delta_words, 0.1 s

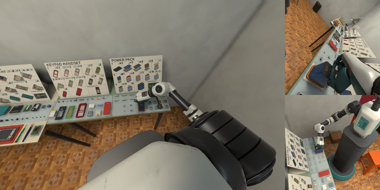R -12 611 369, -12 96 24, -99 -9 -10, 5, tips 18 32 106, 18 60 107, 7 45 64, -10 42 58, -22 41 52. Base. Head -29 54. Camera 1507, 0 82 57, 100 0 0

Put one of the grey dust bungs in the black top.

R down 4 tipnear 1 tipleft 1 close 4t500502499i501496498m500500500r500499501l500500500 B500500500 E501500
